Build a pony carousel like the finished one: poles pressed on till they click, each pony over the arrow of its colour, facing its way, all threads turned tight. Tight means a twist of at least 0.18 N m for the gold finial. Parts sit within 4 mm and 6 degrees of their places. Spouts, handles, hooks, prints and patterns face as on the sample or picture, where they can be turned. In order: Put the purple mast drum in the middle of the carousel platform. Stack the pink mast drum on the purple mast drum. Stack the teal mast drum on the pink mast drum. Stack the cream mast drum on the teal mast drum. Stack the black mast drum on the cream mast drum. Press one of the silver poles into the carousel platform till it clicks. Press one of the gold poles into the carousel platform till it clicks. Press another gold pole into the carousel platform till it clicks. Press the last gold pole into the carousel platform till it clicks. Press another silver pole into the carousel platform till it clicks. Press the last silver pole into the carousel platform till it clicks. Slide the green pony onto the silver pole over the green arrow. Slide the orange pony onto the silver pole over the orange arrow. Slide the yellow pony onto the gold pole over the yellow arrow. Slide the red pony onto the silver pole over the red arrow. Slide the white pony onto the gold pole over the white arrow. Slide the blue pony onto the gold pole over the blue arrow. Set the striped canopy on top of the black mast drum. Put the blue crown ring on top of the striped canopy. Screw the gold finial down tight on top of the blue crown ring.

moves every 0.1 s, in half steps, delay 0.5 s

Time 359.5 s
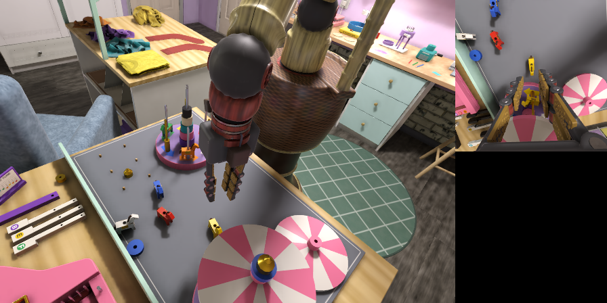C544 R510606327500600500589500546030e554478409

R502518503
R502512503
hold
hold
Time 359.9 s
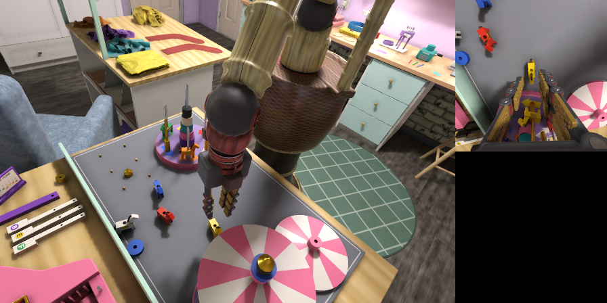C544 R510622327500600500589500546030e551486404

hold
R504518502
R504536502
R503548505
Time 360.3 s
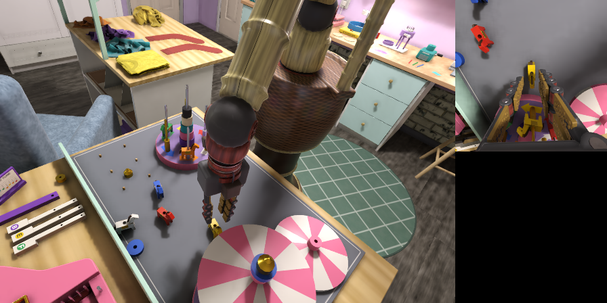C544 R510627327500600499589500545030e550489402

R501544502
R502534503
R504524502500502500482
R504516502
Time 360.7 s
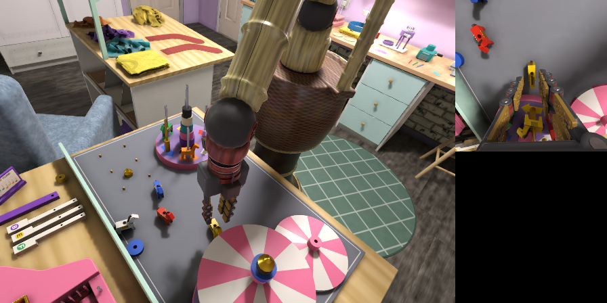C544 R510628327500600499589500545030e550490402

R502512503498500501500
hold
R502502503
hold
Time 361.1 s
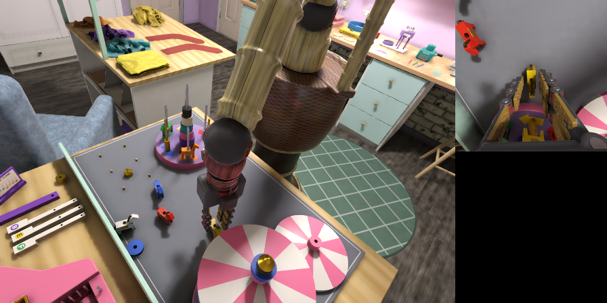C544 R510638327500600500589500545030e549496399

hold
hold
R502500503500500500493
R502500503500500500504
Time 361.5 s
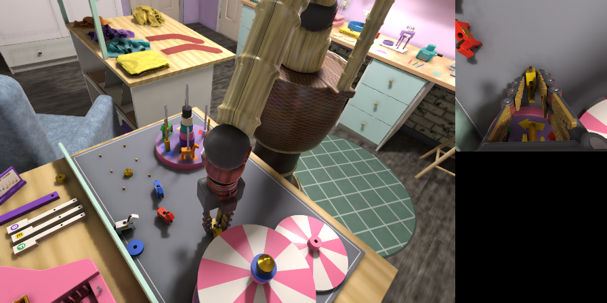C544 R510641327500600499589500545023e548497398

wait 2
R504474502
R502444503
R501408502
R501388504
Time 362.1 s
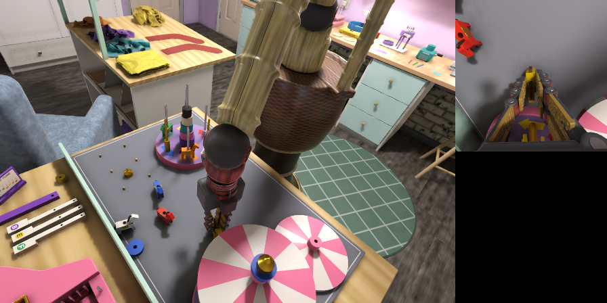C544 R510641327500600499589500545017e548497398

R500378514502506499500
R499380530502516499500
R498398560502528499500
R496416586502542499500
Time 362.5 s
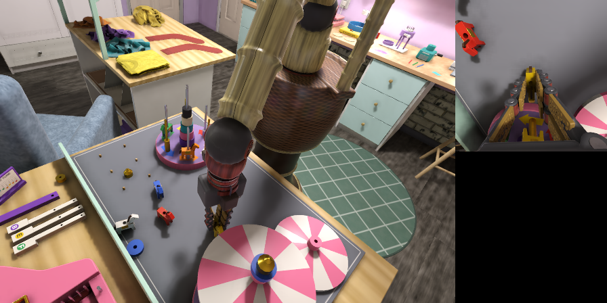C544 R510638327500600499589500545017e549493400

R493448609502552499500
R493472619503558501500
R492492625503560501500
R492498625502562499500
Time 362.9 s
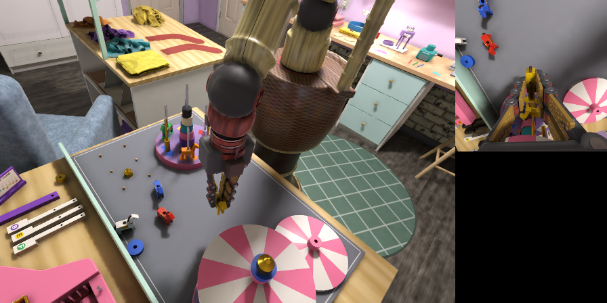C544 R510611331500600499592500540017e553478410

R493500627502562499500
R493500627503562501500
R493500627503562501500
R489500627502562499500
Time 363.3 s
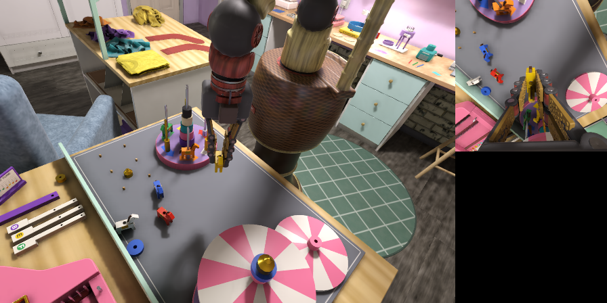C544 R508599352500600498600500505017e556464427

R479500624502564499500
R467500620503566501500
R448502611503566501500
R431500597503566501500
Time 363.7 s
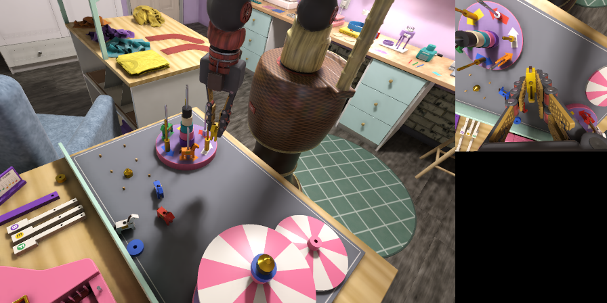C544 R506599379500600498592499461017e559457443

R424502572504556499500
R428504550503544501500
R446506530501530502500
R466506521501520502500
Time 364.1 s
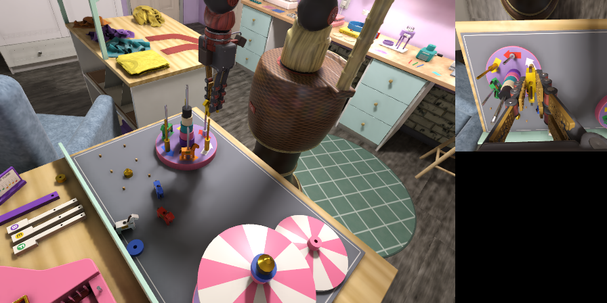C544 R501599405500600498564498423017e561452456

R480504514501512502500
R490506510501508502500
R496506505
R499502503
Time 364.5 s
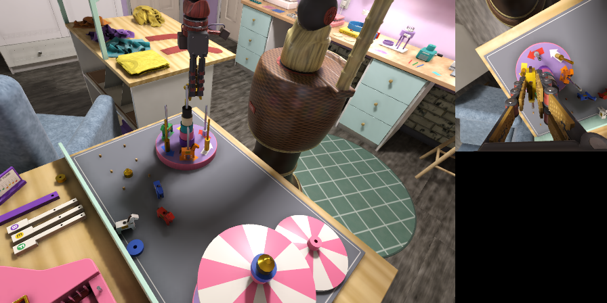C544 R486599421501600499527499404017e554453460

hold
hold
R501508502
R499516503500498500500
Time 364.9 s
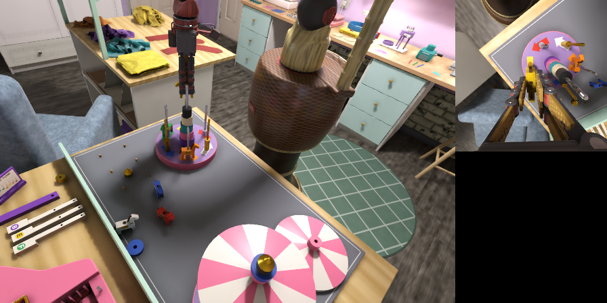C544 R480600424501600499517499401017e550455461

R499520503
R501518502
R504518502
R505522504
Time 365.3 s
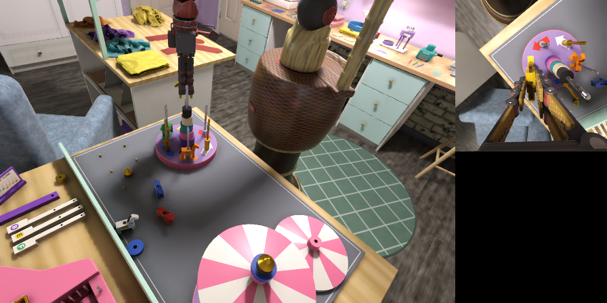C544 R480601424500600500516500401017e550455460

R502536503
R501552502
R501566502
R503570501
